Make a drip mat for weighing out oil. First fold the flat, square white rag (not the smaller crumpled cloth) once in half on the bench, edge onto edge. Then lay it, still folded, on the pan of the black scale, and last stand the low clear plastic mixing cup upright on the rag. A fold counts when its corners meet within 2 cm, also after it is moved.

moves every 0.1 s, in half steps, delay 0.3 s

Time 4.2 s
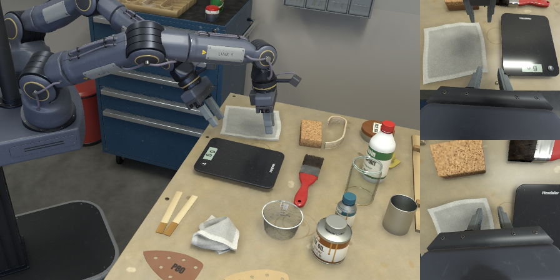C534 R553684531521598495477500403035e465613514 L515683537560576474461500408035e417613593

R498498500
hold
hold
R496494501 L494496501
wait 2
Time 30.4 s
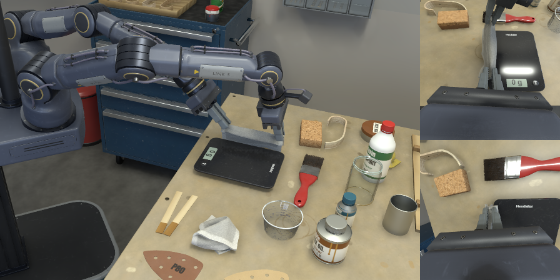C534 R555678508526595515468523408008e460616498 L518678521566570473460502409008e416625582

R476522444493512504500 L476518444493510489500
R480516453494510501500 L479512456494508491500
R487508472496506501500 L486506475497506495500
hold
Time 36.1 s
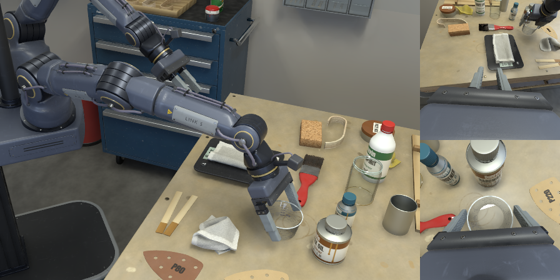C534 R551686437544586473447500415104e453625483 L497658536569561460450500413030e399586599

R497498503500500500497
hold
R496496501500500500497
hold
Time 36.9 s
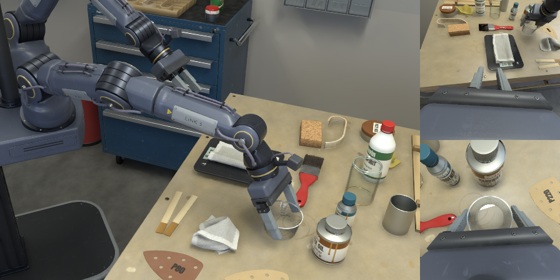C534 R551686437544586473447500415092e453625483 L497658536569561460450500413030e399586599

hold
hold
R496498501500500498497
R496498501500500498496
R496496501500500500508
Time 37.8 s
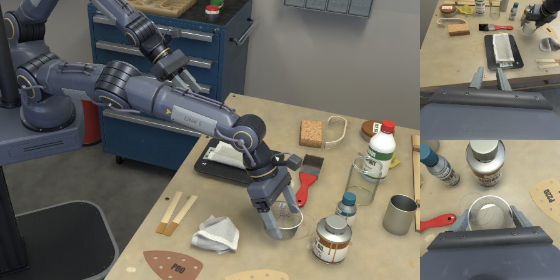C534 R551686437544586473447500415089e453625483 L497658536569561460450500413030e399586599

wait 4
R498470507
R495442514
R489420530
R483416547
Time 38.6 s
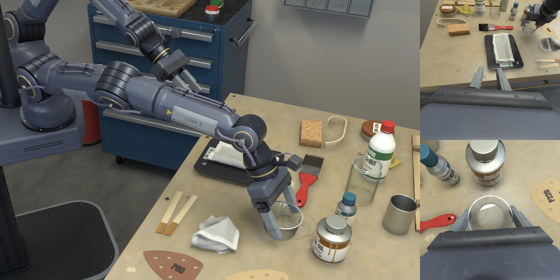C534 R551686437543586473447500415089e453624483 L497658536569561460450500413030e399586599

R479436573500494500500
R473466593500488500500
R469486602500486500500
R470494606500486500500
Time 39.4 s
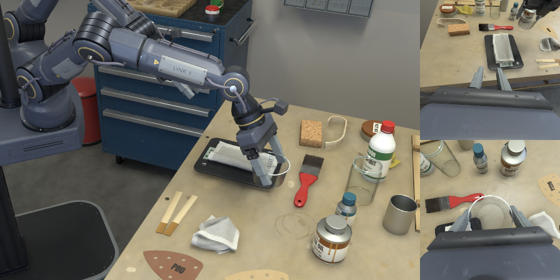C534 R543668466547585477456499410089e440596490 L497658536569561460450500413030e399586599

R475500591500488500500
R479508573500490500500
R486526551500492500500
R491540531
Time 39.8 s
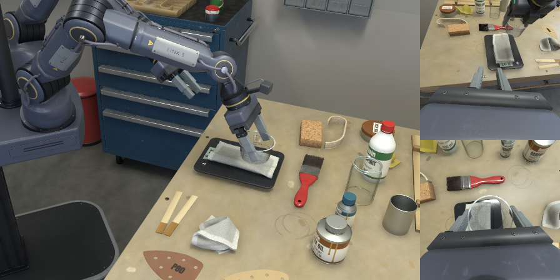C534 R538668488548586481465499406089e436588495 L497658536569561460450500413030e399586599

R495542514
R495534505
R496524501
R498518500
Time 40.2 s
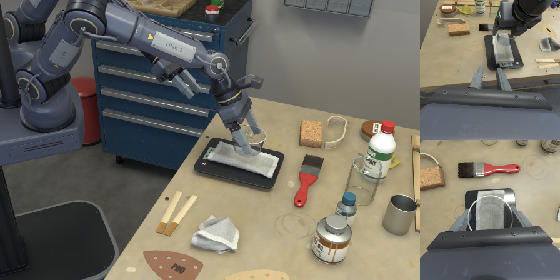C534 R536674498549586484469500405089e437589497 L497658536569561460450500413030e399586599

R498510500
hold
R496498501
hold
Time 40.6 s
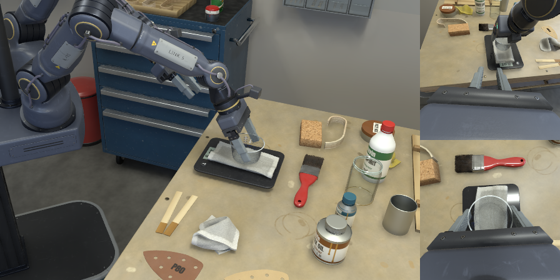C534 R535679498549586484469500405089e439590497 L497658536569561461450500413030e399586599

hold
hold
hold
R498500499
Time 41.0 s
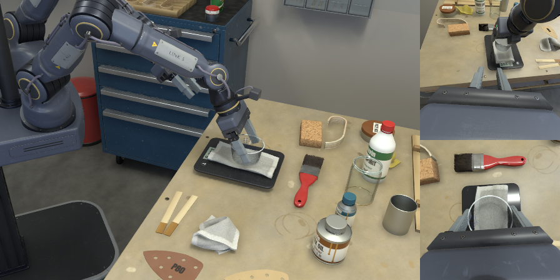C534 R535680498549586484469500405089e439590497 L497658536569561460450500413030e399586599

hold
hold
hold
hold
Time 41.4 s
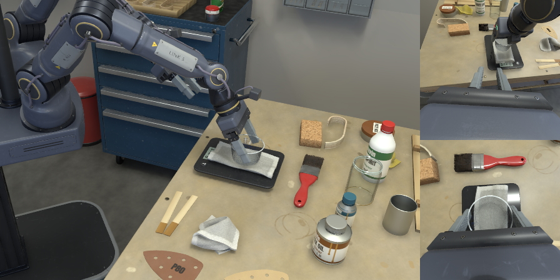C534 R535680497549586484469500405089e439590497 L497658536569561460450500413030e399586599

R498498500500500500521
hold
hold
hold
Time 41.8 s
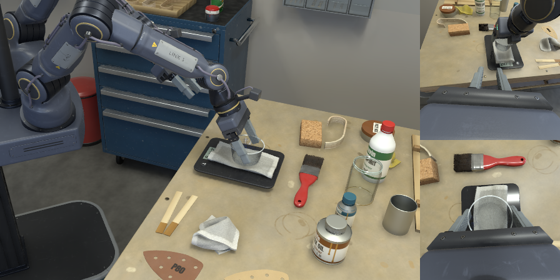C534 R535680497549586484469500405089e439590497 L497658536569561460450500413030e399586599

hold
hold
R491484504
R477464508
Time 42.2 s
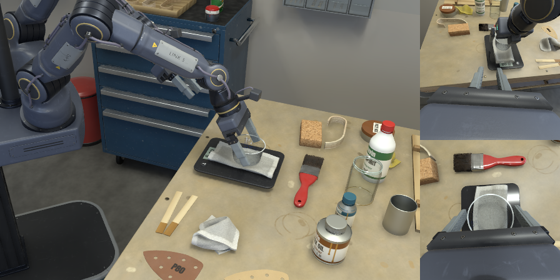C534 R535680497549586484469500405110e439590496 L497658536569561460450500413030e399586599

R465442508
R454426505
R448426490
R445432468
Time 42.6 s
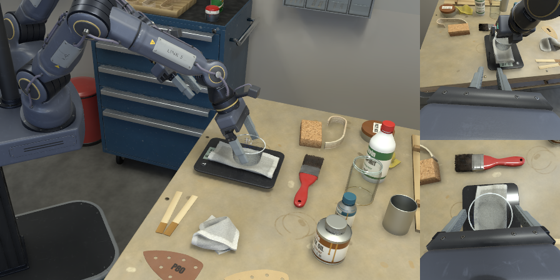C534 R533675498549586484469500405110e434586497 L497658536569561460450500413030e399586599

R444440454
R444444448
R449450453
R460460462
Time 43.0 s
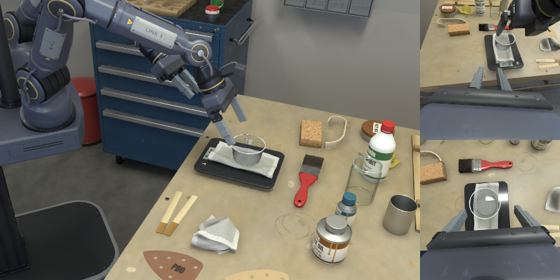C534 R522660494549585484469500405110e420577499 L497658536569561460450500413030e399586599

R474474476
R487488489
hold
hold
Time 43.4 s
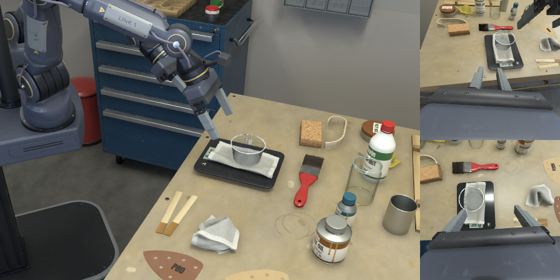C534 R513651485549585484469500405110e411572503 L497658536569561460450500413030e399586599

hold
hold
hold
hold
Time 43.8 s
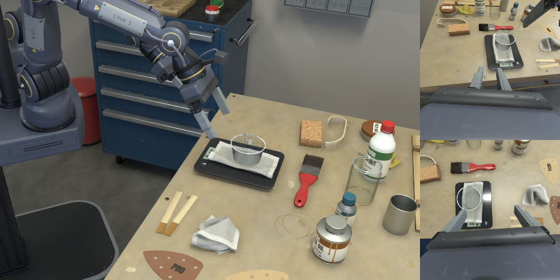C534 R512651484549586484469500405110e410572503 L497658536569561460450500413030e399586599

hold
hold
hold
hold
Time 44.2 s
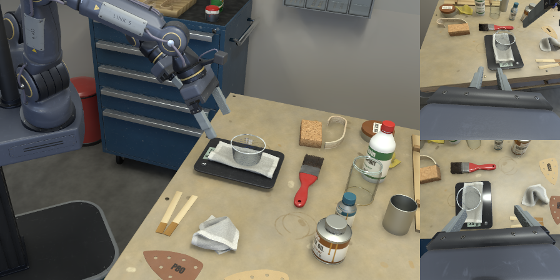C534 R512651484549586484469500405110e410572503 L497658536569561460450500413030e399586599

hold
hold
hold
hold
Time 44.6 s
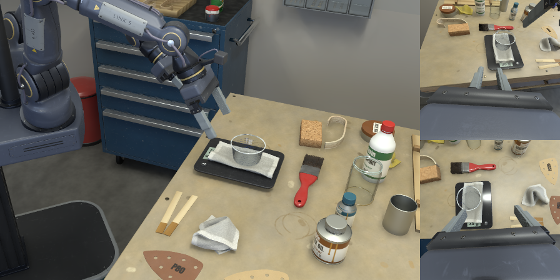C534 R512651484549586484469500405110e410572503 L497658536569561460450500413030e399586599

done
